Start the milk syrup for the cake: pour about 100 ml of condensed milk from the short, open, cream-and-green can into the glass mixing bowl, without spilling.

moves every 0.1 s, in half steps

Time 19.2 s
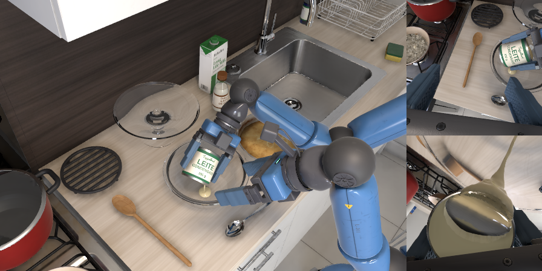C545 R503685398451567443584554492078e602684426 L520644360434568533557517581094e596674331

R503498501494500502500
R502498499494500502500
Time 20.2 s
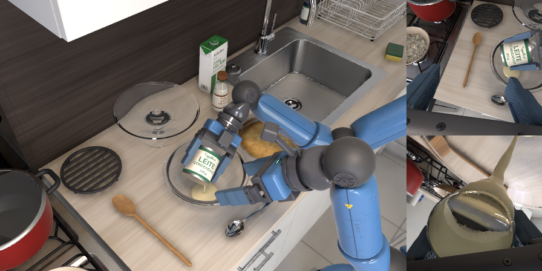C545 R503684399449557436581556485078e604686428 L520644360434568533557517581094e596674331

R501494502492500503500
R501494502
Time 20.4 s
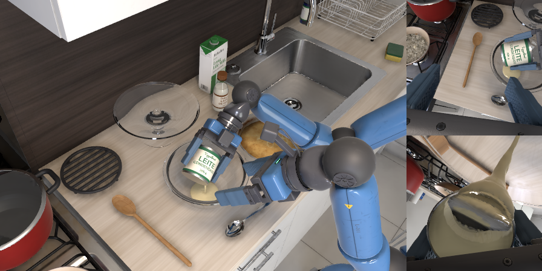C545 R503684399448555434581557484078e605686428 L520644360434568533557517581094e596674331

R501496502497500502500
hold
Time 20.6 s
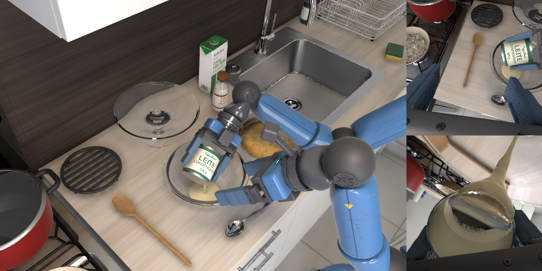C545 R503683399448554434580557483078e605687428 L520643360434568533557517581094e596674331

hold
hold
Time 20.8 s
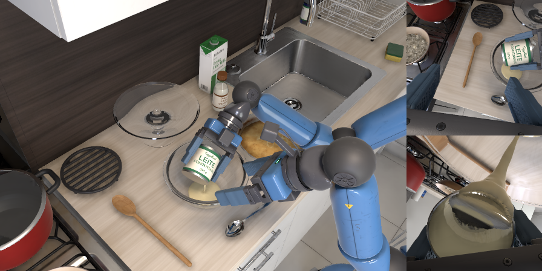C545 R503683399448553433580557483078e605687429 L520643360434568533557517581094e596674331

hold
hold
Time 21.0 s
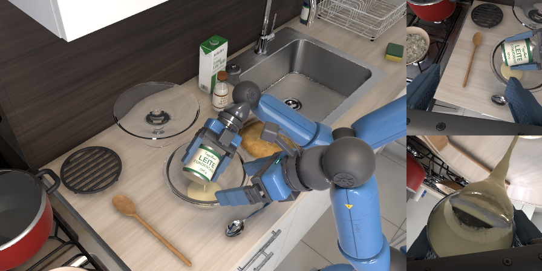C545 R503683399448553434580557483078e605687429 L520644360434568533557517581094e596674331

R502496499
hold
